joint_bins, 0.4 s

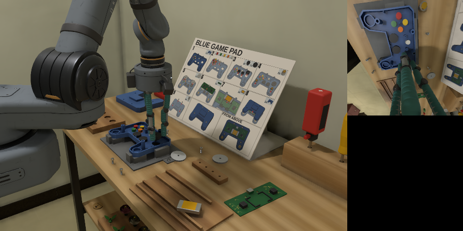R joints 35 -66 29 122 -10 33 -100, 462 68 62, 1 -1 -100, 83 56 0, 30. Torso joints 694. Base. Camera 13 -639 486, 54 74 -41, 81 -59 0

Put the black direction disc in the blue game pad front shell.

128 128 132 128 129 124 129 52 128 128 128 128
